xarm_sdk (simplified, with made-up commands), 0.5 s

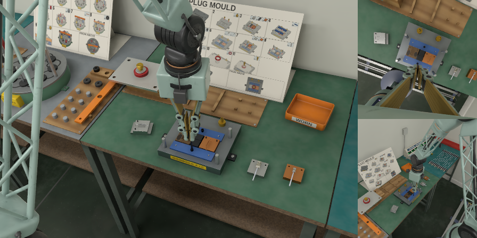R 550 -120 904, 0 0 -100, 24 -97 0, 3. Base. Camera -55 -458 1672, 60 36 -72, 44 -90 -9
arm.set_servo_cartesian([549.9, -119.7, 904.2, -179.8, 0.1, 14.0])
arm.set_gripper_position(17)
base.move(0.0, 0.0, 0.0)

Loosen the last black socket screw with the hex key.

arm.set_servo_cartesian([552.0, -122.9, 903.2, -179.9, 0.1, 61.9])
arm.set_gripper_position(0)
base.move(0.0, -0.2, 0.0)
